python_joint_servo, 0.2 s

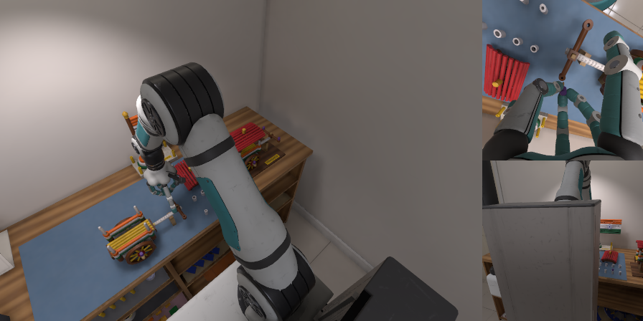R joints -2 33 107 0 40 -57, 578 21 151, 0 0 -100, 50 86 0, 8, tips 0 -12 146, 94 -30 143, 8 10 146, -7 9 147, -89 -29 145. Torso joints 742. Base. Camera 3 136 887, 51 -43 -74, -65 -76 0
arm.servo_j([-0.039, 0.571, 1.863, -0.002, 0.702, -1.003])
arm.gripper.move(0.008)
arm.move_thumb(0.000, -0.012, 0.146)
arm.move_index(0.094, -0.030, 0.143)
arm.move_middle(0.008, 0.010, 0.146)
arm.move_ring(-0.007, 0.009, 0.147)
arm.move_little(-0.089, -0.029, 0.145)
torso.move(0.742)
base.move(0.000, 0.000, 0.000)

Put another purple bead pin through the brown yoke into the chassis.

arm.servo_j([-0.038, 0.575, 1.868, 0.000, 0.692, -1.005])
arm.gripper.move(0.000)
arm.move_thumb(0.000, -0.003, 0.141)
arm.move_index(0.090, -0.029, 0.145)
arm.move_middle(0.003, 0.004, 0.142)
arm.move_ring(-0.002, 0.003, 0.143)
arm.move_little(-0.090, -0.029, 0.145)
